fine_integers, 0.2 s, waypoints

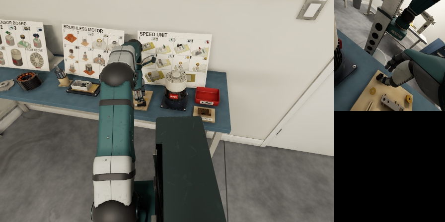R 40 -520 75, -13 0 -99, 17 98 -2, 26, tips 15 26 125, 23 67 125, 7 67 125. Base. Head -92 48. Camera -63 94 641, -2 -67 -74, -100 4 0
4028,-51954,7548,-2635,-29955,114,2648,1531,2590,12463,2337,6748,12509,662,6729,12504,0,0,0,-16073,8363

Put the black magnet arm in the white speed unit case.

3578,-51881,4036,-2585,-29925,136,2615,1502,2663,12457,2395,6747,12580,665,6727,12543,-3,0,-1,-16052,8370
